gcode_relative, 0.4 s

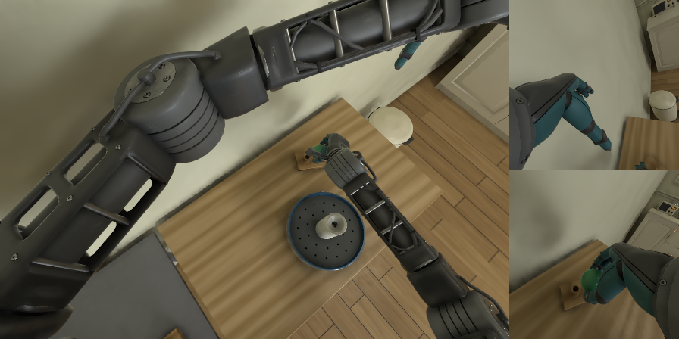R 597 -86 894, 9 27 -96, 96 -28 1, 44, tips 16 17 124, 24 76 125, 6 76 125, -10 42 56. L 680 -136 1270, 18 1 -98, -98 -5 -19, 96, tips 15 12 123, 21 -106 124, 4 -106 125, -13 -107 122. Base. Camera 214 16 1614, 35 10 -93, 29 -96 0

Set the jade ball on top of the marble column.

T1 G91 G1 X-80.5 Y-27.8 Z58.0 A-6.0 B1.5 C25.3 S28.9
